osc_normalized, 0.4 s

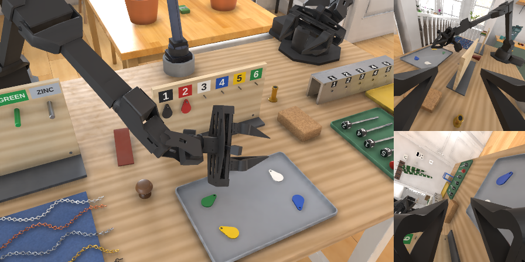R 507 -25 99, 13 95 -28, 53 -31 -79, 35. L 301 181 185, 30 -91 -28, -92 -35 16, 66. Camera 906 -350 558, -70 32 -64, 41 91 1

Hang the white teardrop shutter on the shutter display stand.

[0.227, 0.162, 0.008, -0.110, -0.312, -0.309, -0.06, 0.000, 0.000, 0.000, 0.000, 0.000, 0.000, -1.00]
